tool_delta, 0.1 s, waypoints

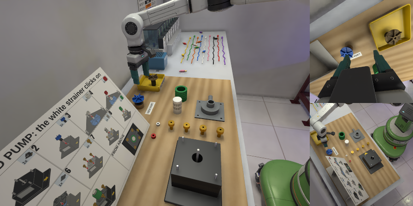R -98 359 643, 0 100 0, 51 0 86, 72. Base. Camera 494, -6 63 77, 100 10 0

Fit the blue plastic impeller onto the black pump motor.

R488435522500500475501 B500500500
